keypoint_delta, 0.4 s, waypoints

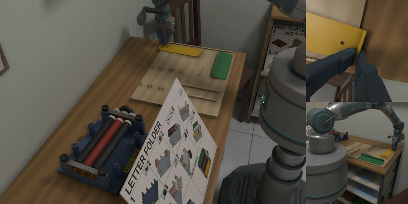R 26 802 1389, 1 100 0, -91 1 40, 4. Base. Camera 816, -2 65 76, 100 3 0

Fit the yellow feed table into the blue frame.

R500460497498500503506500499
